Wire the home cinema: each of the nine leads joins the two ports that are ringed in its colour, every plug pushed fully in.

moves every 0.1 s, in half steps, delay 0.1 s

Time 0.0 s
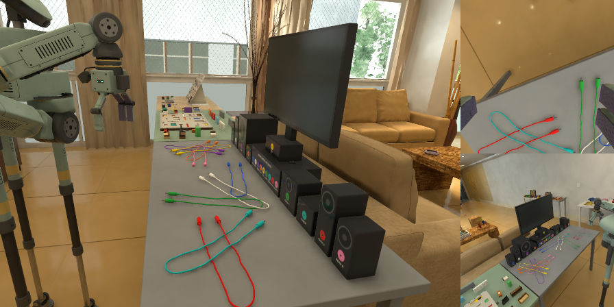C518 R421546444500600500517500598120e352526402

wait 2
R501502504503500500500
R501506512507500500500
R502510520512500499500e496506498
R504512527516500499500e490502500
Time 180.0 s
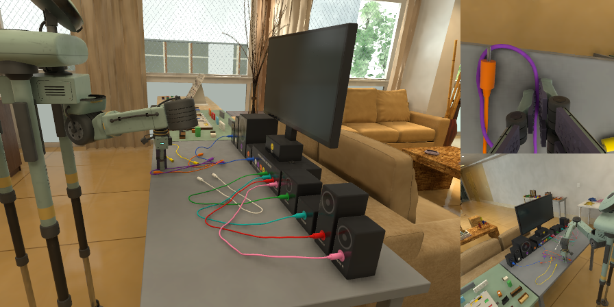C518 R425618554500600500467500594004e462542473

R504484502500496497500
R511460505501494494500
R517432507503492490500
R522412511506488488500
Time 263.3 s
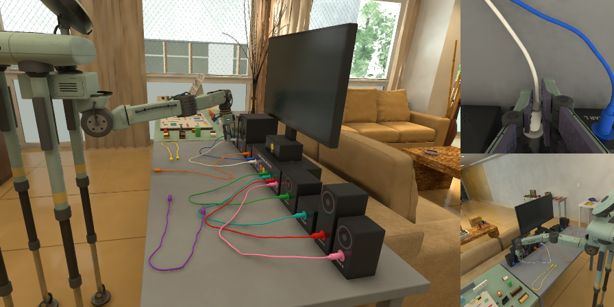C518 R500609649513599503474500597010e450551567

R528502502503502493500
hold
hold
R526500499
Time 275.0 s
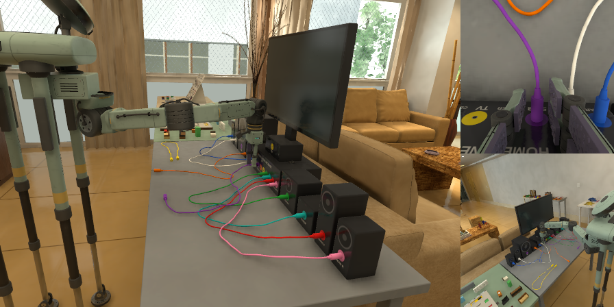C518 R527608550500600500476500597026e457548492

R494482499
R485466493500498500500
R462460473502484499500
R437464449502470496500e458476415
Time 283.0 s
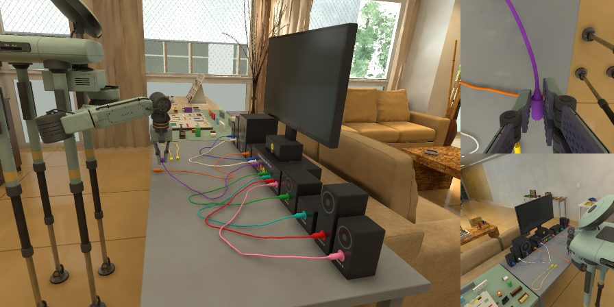C518 R431602535496598519402500478013e353560486

R554500570500540500500e567476502
R563498583500546500500e583468508
R570498590502552499500e594466515
R574500595502554499500
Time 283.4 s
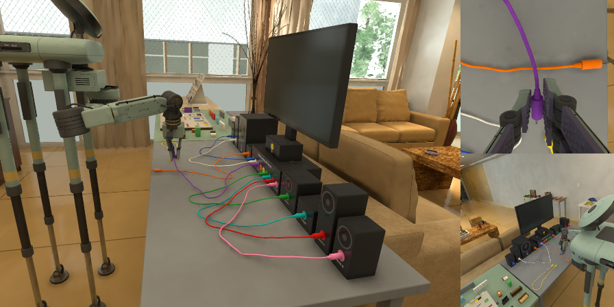C518 R446602554502598519401499514013e374553487

R574500595500554497500
R575498596500556497500
R577498595502556499500e607466552
R575498594502554499500e604464561
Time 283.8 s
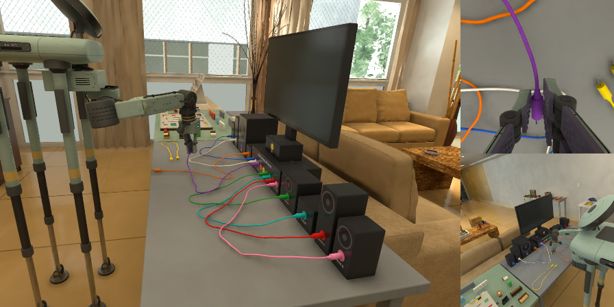C518 R462602574509598517415499552013e397546496

R575498596500554497500e601464571
R575498596500556497500e598466580
R577498595500556497500e594472588
R575500594500554497500e587482593
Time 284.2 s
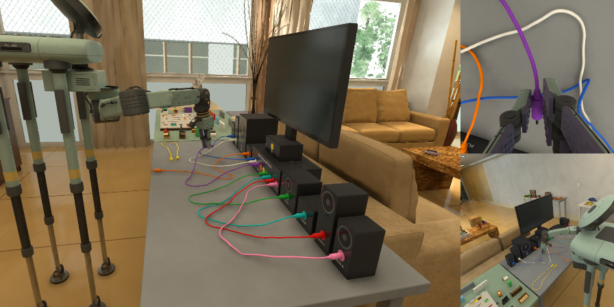C518 R476601593515598512438500578013e414540508

R575500594502554499500e581484602
R572506582502546499500
R566512566500536497500
R560524544500524497500
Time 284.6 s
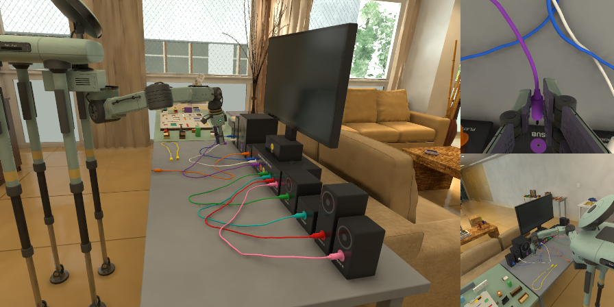C518 R492602611518598506470500595013e431537529

R553530524
R541524510e517514527
R533514506
R519504503500500500500
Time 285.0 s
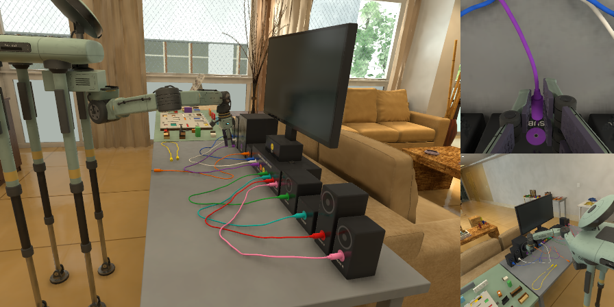C518 R503608617519598505477500597013e438541541

hold
hold
hold
R509500499500502500500
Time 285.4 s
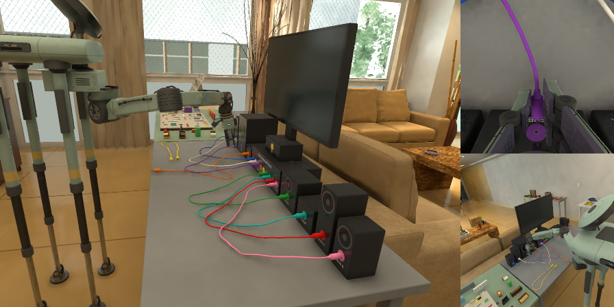C518 R503608617519598505477500597013e439542541

R516500501498502501500
R517500503
R515500504
R514500502
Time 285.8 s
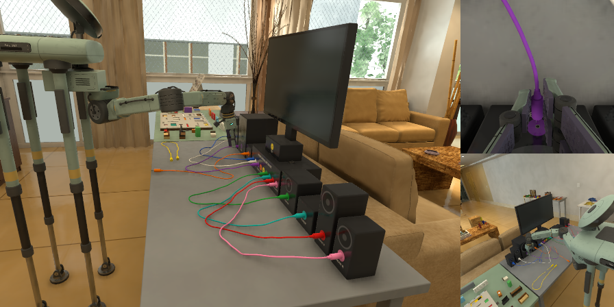C518 R507608617518598504478500598013e440543544

R515500504
R519500503
R521500502
R524500503
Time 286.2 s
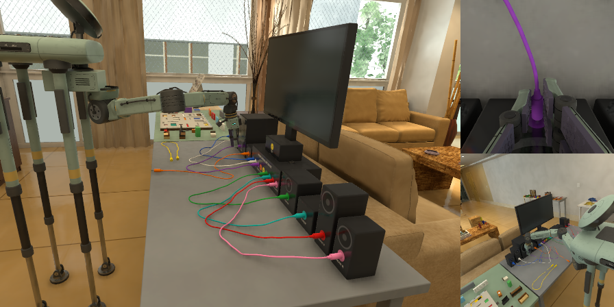C518 R509608618518598504478500597013e441543546

R526500502
R520500501
hold
hold
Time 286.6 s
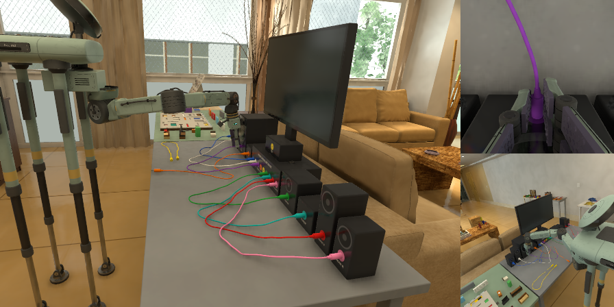C518 R511608619518598504477500597014e442544547

hold
hold
R507500500
R502500499498502501513
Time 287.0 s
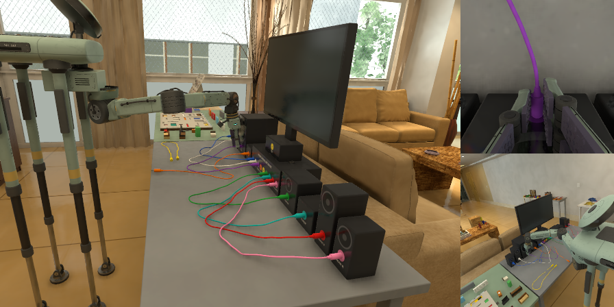C518 R511608619519598505477499597013e441544547

R499500498
hold
hold
hold
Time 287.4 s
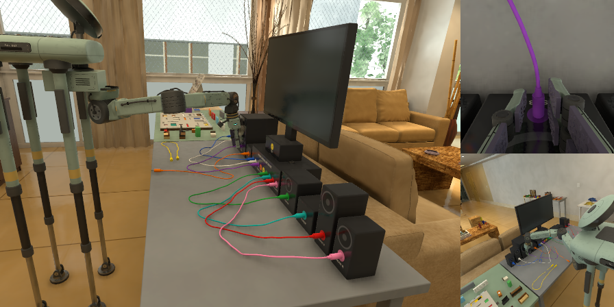C518 R511608618519598504478500598027e442544547

hold
R498496501e500490503
R494482499
R487468495500496500500
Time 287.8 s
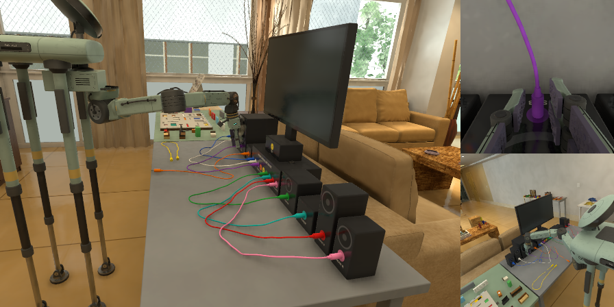C518 R511606618519598504478500598027e441543547

R470462482500480503500
R455464468500464503500
R446478455500450503500e469492434
R441492451498442504500e463498430
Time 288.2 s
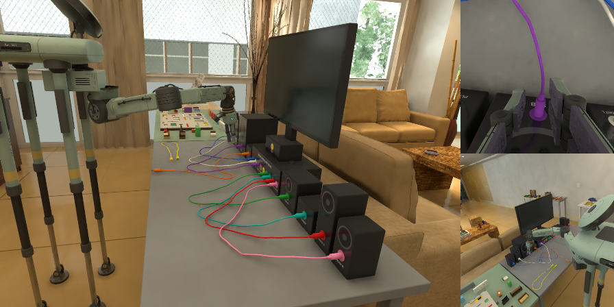C518 R504599614517598507460500592027e438540540

R441500451498438504500e463506433
R440504449498436504500e462512436
R439502448497438502500e463516440
R439502448497438502500e459514441
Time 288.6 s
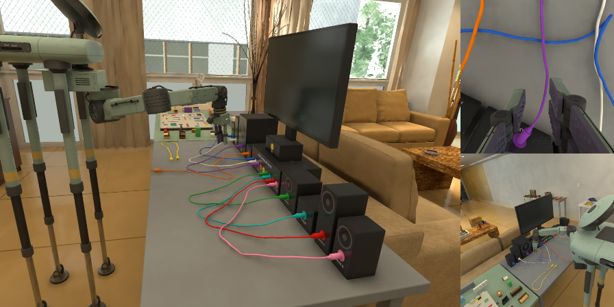C518 R489599601510599512420501560027e428542522

R439502448498436504500e462516449
R440502449498438504500e462518453
R440502449497438502500e458514454
R442500448496438501500e459514458
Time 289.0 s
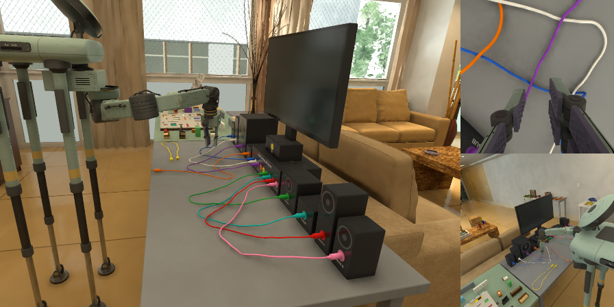C518 R477599592503599513403500523027e421544513

R442500448497438502500e458514461
R441502451497440502500e456512462
R440502449496440501500e455514463
R442500448496438501500e453516464
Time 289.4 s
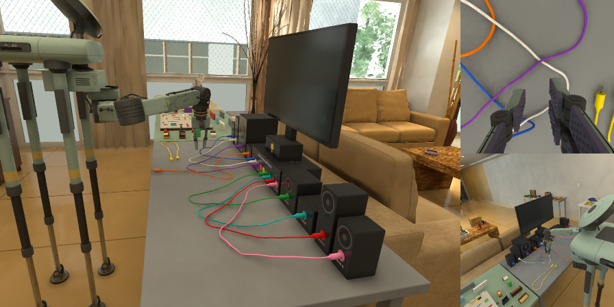C518 R464599580498599511403501476027e411547504

R442500448497438500500e450516467
R442502448497438500500e449518470
R442500448497438500500e444516469
R440500449497438500500e443520471
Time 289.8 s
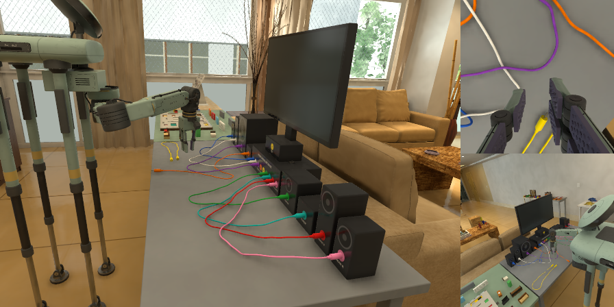C518 R450599568495600507428501431027e396552495

R440502449497438500500e434498473
R442506448497436500500e426482474
R441512446497436500500e421500475
R440518449500440500500e417502480
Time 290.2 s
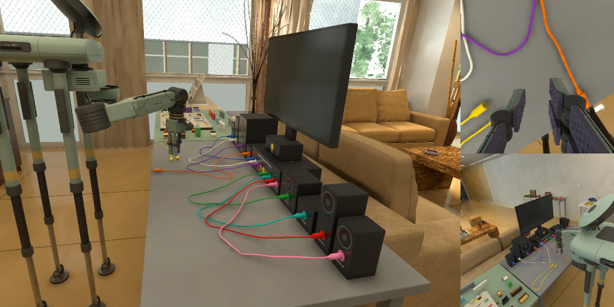C518 R437601557494600502467500406027e380552489

R446524455500444500500e417496482
R452526460500450500500e429504489
R467524470498464501500
R478518479498476501500
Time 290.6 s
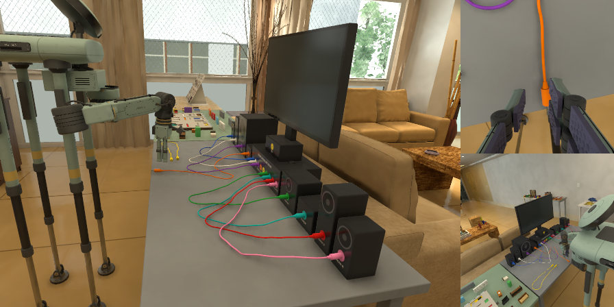C518 R427606548494600500502500400027e365554486

R489508491
R496502498
R500500500500500500500
hold
R500502500
R500514500
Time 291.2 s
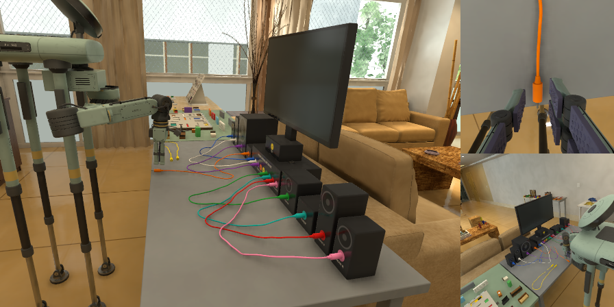C518 R425607547494600499508500400027e363555486

R500528500
R500538500
R500542500
R500534500
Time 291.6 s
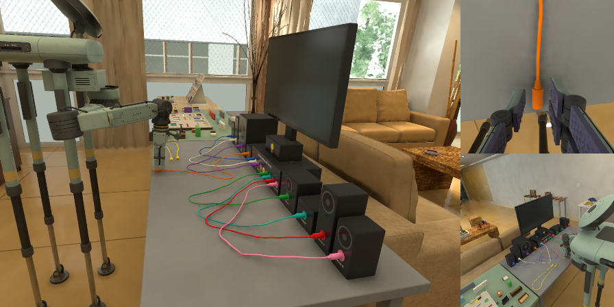C518 R425614547494600500507500400027e363559486

R500522500
R500510500
R500504500
hold
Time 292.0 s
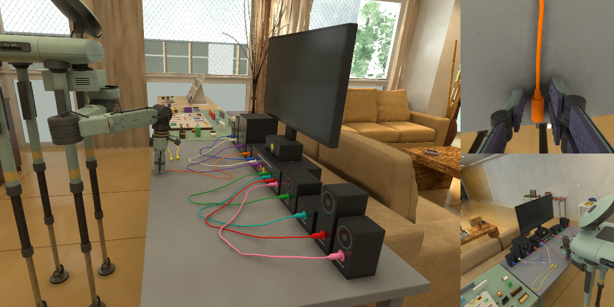C518 R425618547494600499507500400027e362561486

R500504500501500502474
hold
hold
hold
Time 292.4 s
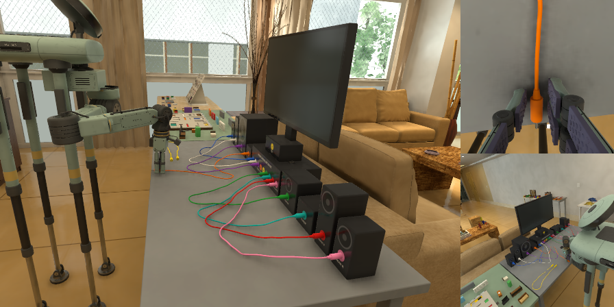C518 R425618546494600499507500400021e362561486

hold
hold
hold
hold
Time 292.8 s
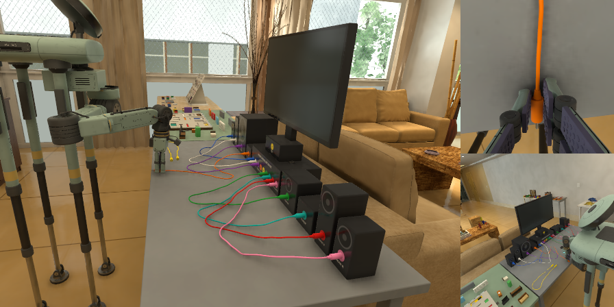C518 R425618546494600499507500400013e362561486

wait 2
R500484503
R501464502500502500500e504472502
R513440498500514500500e512458504
R528428498500526500500e522458504
